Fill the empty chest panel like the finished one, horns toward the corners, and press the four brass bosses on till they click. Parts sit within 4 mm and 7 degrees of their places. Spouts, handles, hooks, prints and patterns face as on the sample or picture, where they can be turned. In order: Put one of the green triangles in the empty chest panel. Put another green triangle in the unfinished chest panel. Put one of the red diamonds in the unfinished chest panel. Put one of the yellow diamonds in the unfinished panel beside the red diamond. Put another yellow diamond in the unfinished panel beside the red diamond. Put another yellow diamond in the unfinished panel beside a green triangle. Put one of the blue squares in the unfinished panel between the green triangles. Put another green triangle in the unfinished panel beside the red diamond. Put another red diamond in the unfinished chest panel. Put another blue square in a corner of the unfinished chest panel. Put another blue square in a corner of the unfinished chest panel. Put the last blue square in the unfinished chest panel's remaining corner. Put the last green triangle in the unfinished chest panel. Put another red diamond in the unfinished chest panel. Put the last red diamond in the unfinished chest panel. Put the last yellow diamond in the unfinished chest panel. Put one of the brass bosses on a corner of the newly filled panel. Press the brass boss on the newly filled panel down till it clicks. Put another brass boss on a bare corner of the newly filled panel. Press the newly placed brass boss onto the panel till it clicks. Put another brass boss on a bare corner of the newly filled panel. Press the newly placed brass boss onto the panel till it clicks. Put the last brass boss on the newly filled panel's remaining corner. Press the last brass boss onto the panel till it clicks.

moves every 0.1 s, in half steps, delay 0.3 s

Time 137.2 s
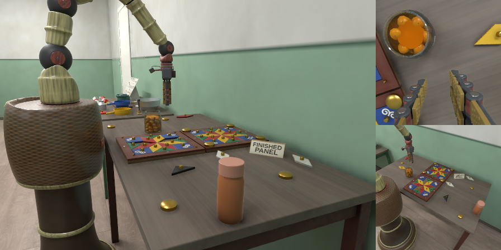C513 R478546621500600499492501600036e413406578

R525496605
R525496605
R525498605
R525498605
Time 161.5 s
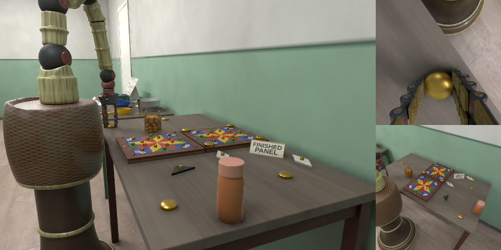C513 R392581626500600501402500521043e381412596

R499468496
R504444483500504500500
R514428464500506500500
R527432437500510500500
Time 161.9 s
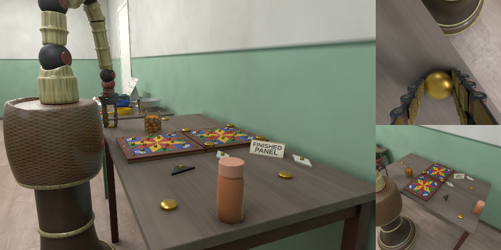C513 R392578626500600500402500521042e380410594

R539450413500514500500
R545472403499516498500
R546486397499518498500
R546496394497518500500
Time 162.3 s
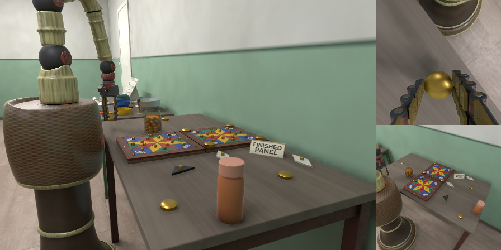C513 R398566614500600502404499527042e379400578

R547498393496516498500
R547498393496516498500
R546498394497518497500
R549498394497518497500
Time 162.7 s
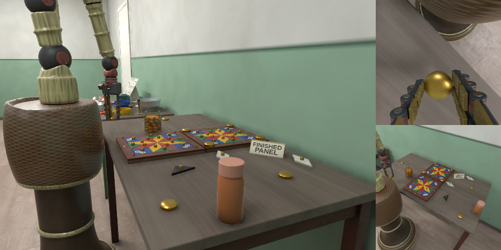C513 R406564596499600502407498537042e383397566

R547500393496516498500
R546504394496516498500
R544512398496516498500
R539522413497514500500
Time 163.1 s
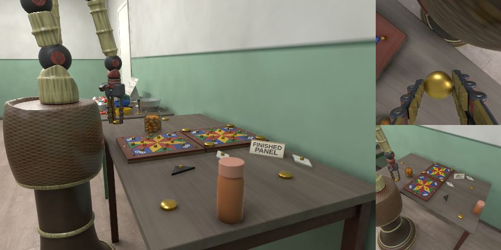C513 R416564574500600502412499548042e388396556

R529530433497512500500
R516532460
R506526482497502497500
R498514494
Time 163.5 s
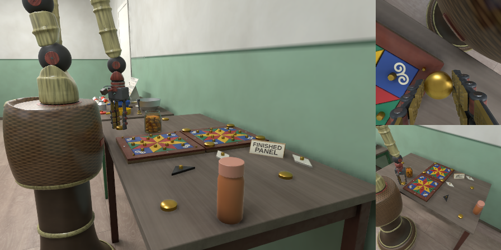C513 R425569554499600501419499558042e397400548

hold
R499498498
hold
hold
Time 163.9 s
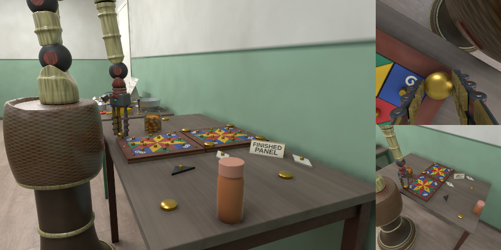C513 R426573552501600500419501559042e401402548

hold
R499500498
R499504498
R499506498
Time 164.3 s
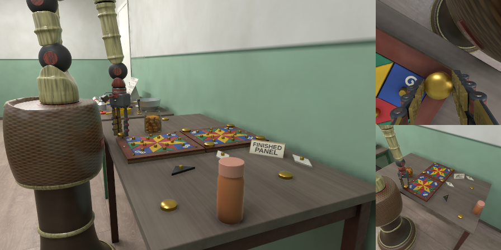C513 R426573552501600500419501559042e401403548

R499508498
R499508498
R497508497
hold
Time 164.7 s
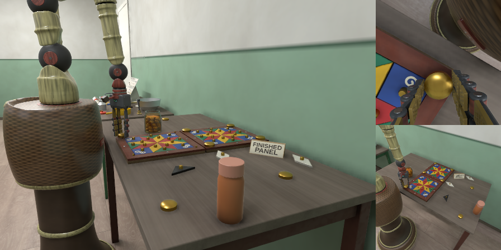C513 R426574552501600500419501559042e403404548

hold
R499502498500500500510
R499502498500500500509
hold
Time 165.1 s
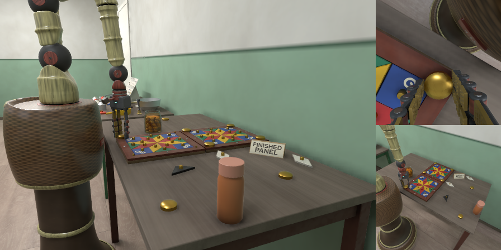C513 R426576552501600500419501559042e404405549

hold
hold
hold
R499494498
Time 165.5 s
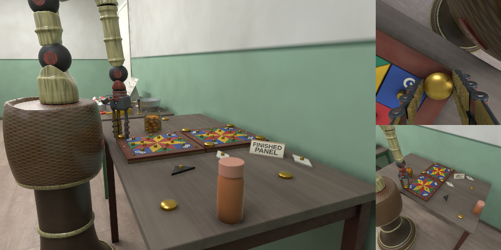C513 R426576552501600500419500559052e405405549

R499478498
R499464498
R497472497
hold
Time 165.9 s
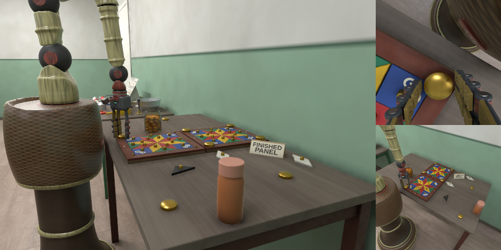C513 R426575552501600500419501559052e403404549

R499498498
R500498500500500500461
hold
R497496497
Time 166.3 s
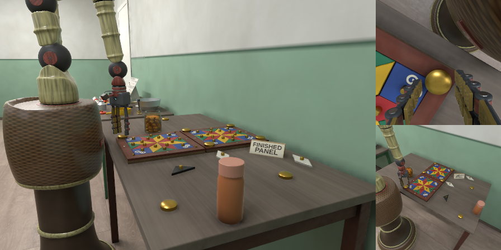C513 R426572552501600500419501559052e400401548

hold
hold
hold
hold
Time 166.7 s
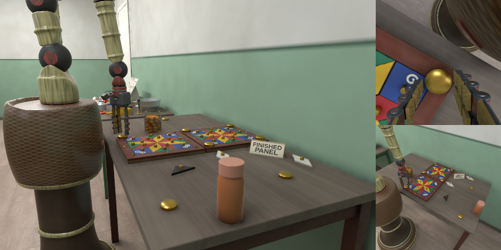C513 R426571552501600500419501559041e400401548

hold
hold
hold
R499500498
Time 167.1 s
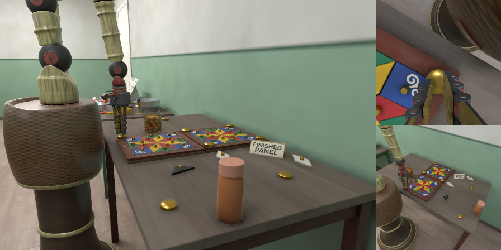C513 R426571552501600500419501559013e400401548

R499506498
R497514497
R497518497
R497524497
R497530497
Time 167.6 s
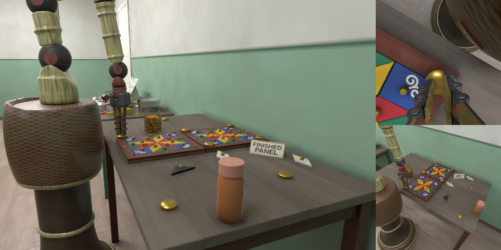C513 R426573552501600500419501559013e401402548

R497536497
hold
R497538497
hold
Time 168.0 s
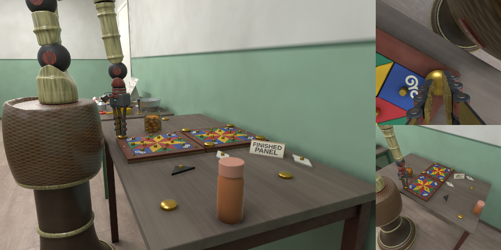C513 R426573552501600500419501559014e402403548

hold
R497530497
R499522498
R499514498
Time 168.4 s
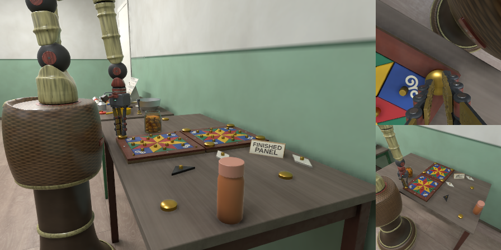C513 R426573552501600500419501559014e402403548

R499506498500500500540
R499492498500500500540
R499474498500500500540
R500442503500500500540
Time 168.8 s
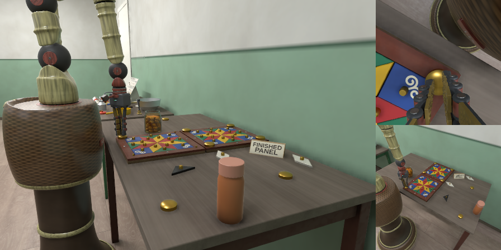C513 R426573552501600500419500559013e401402548

R500416513502500499540
R508406533502500499540
R515410554500500500540
R524430577500500503533
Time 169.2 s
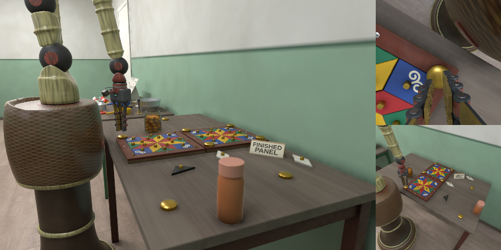C513 R427563553501600500419501559021e390396547

R532452594
R535476605501500502500
R532488607
R530494609
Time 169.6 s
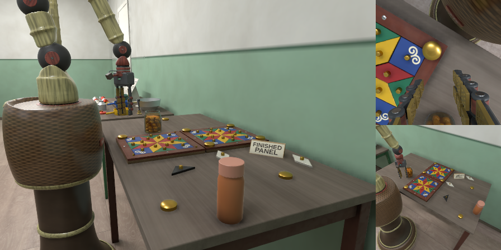C513 R431548568501600500419501559055e381390550

R530496609
R530498609
R532498607
R533498609
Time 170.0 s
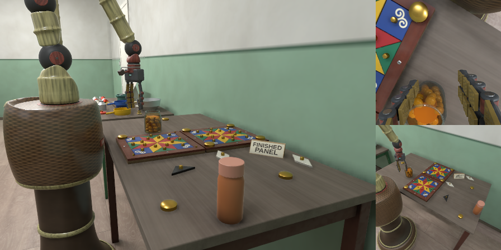C513 R439547591501600499419501559061e388392559

R533498609
R530498609
R530496609
R532496607
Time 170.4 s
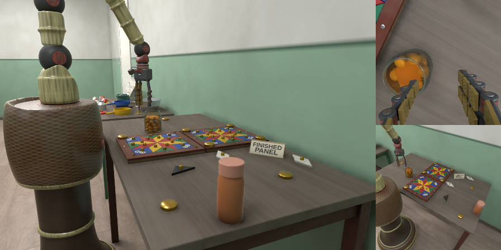C513 R446547613500600499419501559061e395396571

R532498607
R533498609
R532498607
R532500607
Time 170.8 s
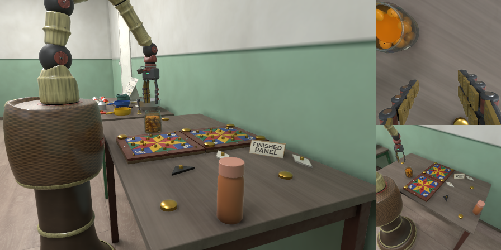C513 R454547639500600500419500559061e402403584

R531506606
R530522601
R526542591
R520568572
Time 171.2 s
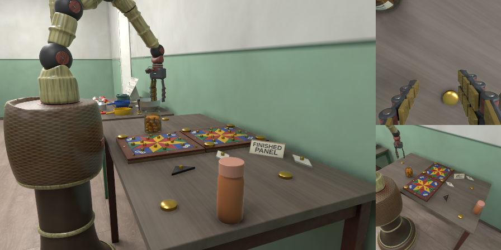C513 R461548659500600500419500559061e408412597

R516584552
R508586530
R502574514
R500554503
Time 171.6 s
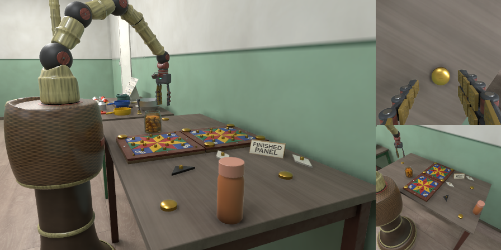C513 R466561675500600499419500559061e414427610

R497534497
R499514496
hold
hold
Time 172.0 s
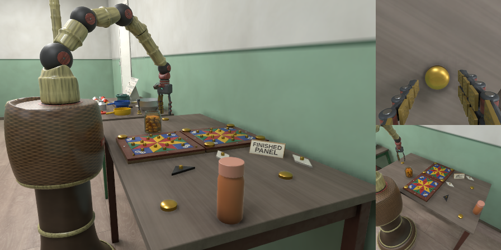C513 R467574678500600500419500559061e417435615

hold
hold
R500506497
R500516497
R499522496
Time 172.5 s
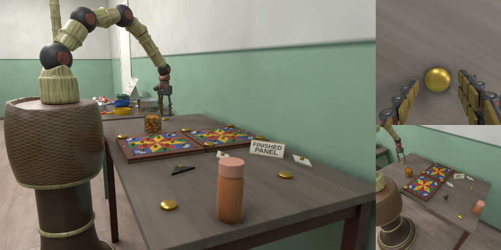C513 R467575677500600501419500559061e417435615

R499520498500500500486
R497514497
R497510497
hold
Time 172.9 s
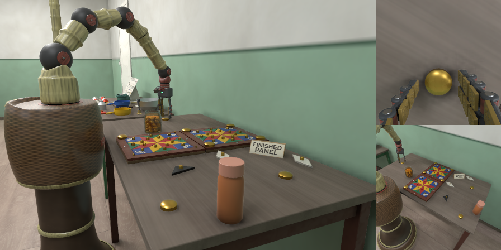C513 R467580677500600500419500559061e418439616

hold
R499496498502500499460
R497496497502500499460
R497496497500500500460
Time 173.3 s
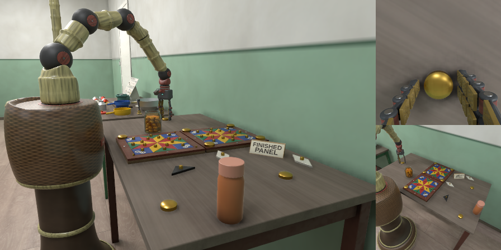C513 R467581677500600500419500559049e419440616

R499496498500500500490
R499494498500500500490
R499482498500500500490
R499464498
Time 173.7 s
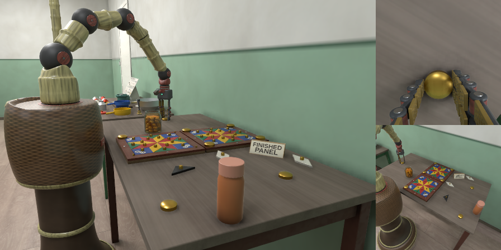C513 R467581677500600501419500559043e419440616

R499436498
R497414497
R499394496
R499388493
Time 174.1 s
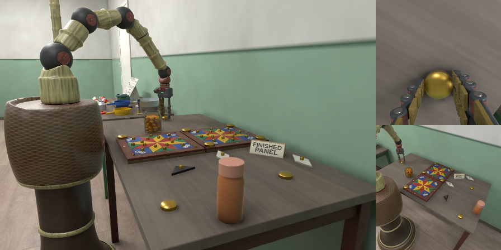C513 R467575677500600501419500559043e417435614

R502384490
R503392479
R509426447
R518464413
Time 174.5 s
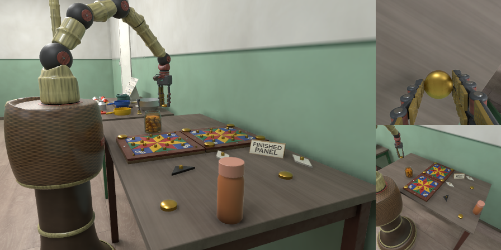C513 R467553676501600501419500559043e413423608

R521492389
R524496387
R522496388
R521496389
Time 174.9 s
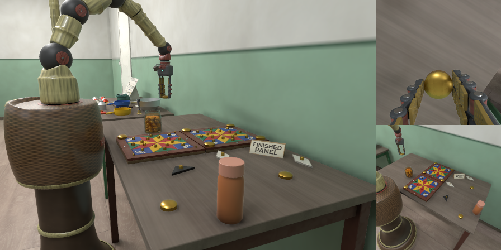C513 R471544661500600501419499559043e411413597

R518496389
R521496389
R521496389
R522496388
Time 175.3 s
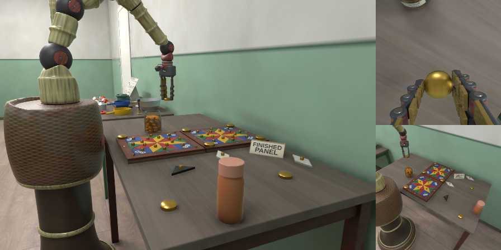C513 R476544635500600501419499559043e412407585

R522496388
R522496388
R521496389
R521496389
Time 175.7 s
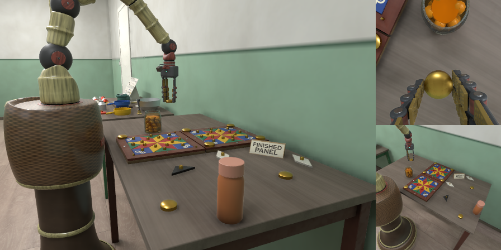C513 R480544615500600501419499559043e413404574

R522496388
R520502392
R518524411
R512552431
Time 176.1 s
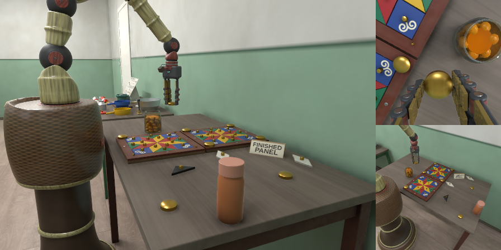C513 R485544589500600501419499559043e413401563

R507582459
R503596482
R499594496
R499576498
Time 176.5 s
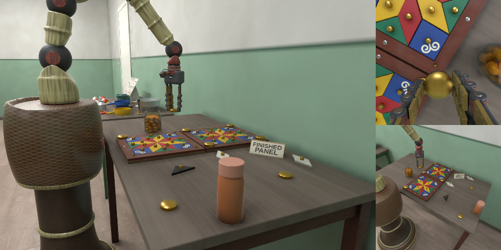C513 R487554577500600501419500559043e420406558

R496552498
R496532498
R497514500
hold
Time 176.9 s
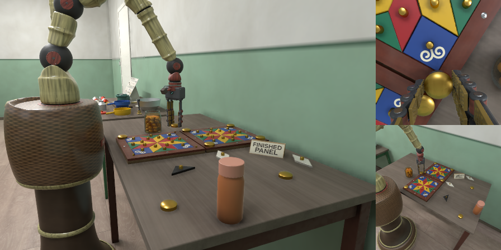C513 R487571576500600500419500559043e429415561

hold
hold
R499498498
R499502498
R499506498
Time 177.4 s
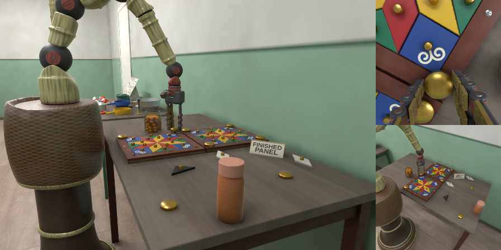C513 R487573576500600500419500559043e430416561

R499508498
R497506500
R497506500
hold
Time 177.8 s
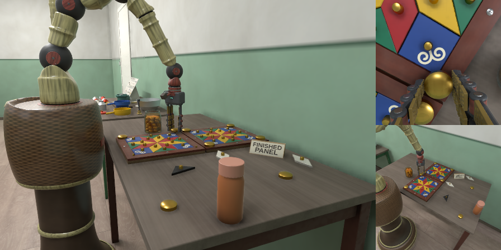C513 R487575577500600500419500559043e431418562

hold
hold
R499498498500500500510
R499498498500500500509
hold
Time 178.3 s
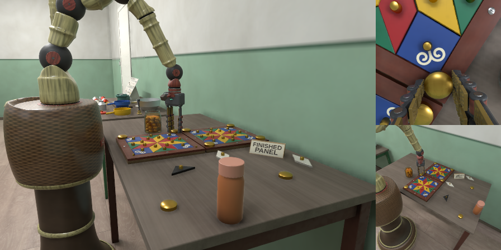C513 R487576577500600500419500559043e432418562

hold
hold
hold
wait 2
R497488497
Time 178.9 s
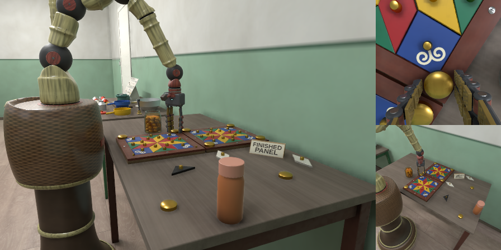C513 R487576577500600500419500559052e432418562

R497472497
R499466498500500500461
hold
hold
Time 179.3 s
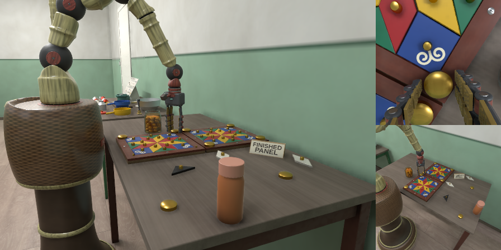C513 R487573577500600500419500559052e430417561

hold
hold
R497496497
hold
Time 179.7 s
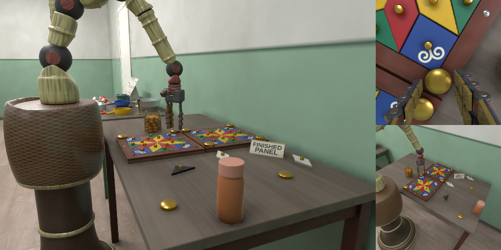C513 R487571577500600500419500559040e429416561

hold
hold
hold
R499502498
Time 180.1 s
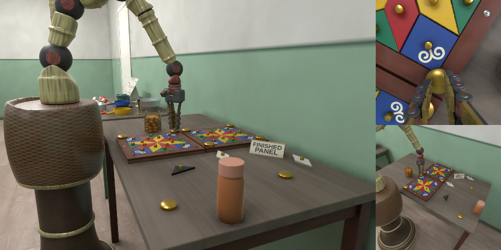C513 R487571577500600500419500559013e429416561

R499508498
R497516497
R496518498
R495528497
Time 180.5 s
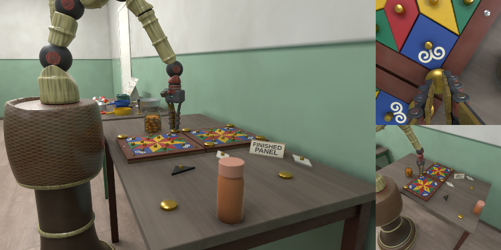C513 R487572577500600500419500559013e430416561

R495536497
R495542497
R495546497
R493548498
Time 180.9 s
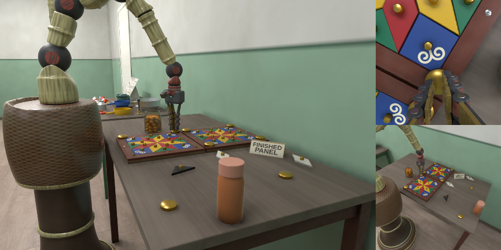C513 R487573577501600500419501559013e431417562

hold
hold
R495542497
R495536497
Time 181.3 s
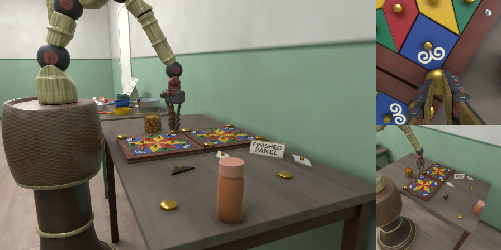C513 R487573577501600500419501559014e431418562

R495528497
R496518498
R496512498
R499504498
R499494498
